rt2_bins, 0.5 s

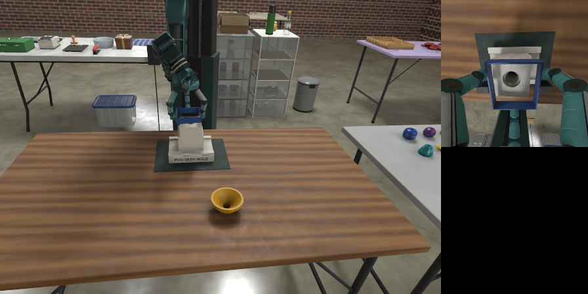R 360 144 178, 3 8 -100, -15 -99 -8, 94, tips 0 -57 152, 49 28 152, -46 26 153. Base. Camera 1224 478 623, -82 -19 -54, -26 96 5

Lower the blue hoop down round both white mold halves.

0 127 130 124 128 127 128 118 129 128 129 128 128 128 128 128 129 128 128 128
